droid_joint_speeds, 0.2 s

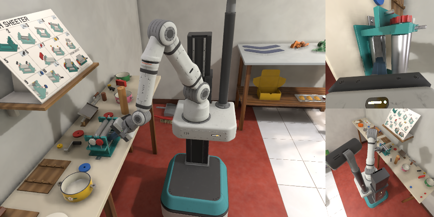R joints 38 26 136 -116 42 70, 350 -400 34, 3 -79 -61, 2 -61 79, 0. Torso joints 399. Base. Camera 1151 75 713, -84 -20 -51, -20 98 -6

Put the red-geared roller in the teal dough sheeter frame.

[-0.06, -0.11, 0.07, 0.10, 0.00, -0.06, 1.00, 0.000, 0.000, 0.000, 0.00]
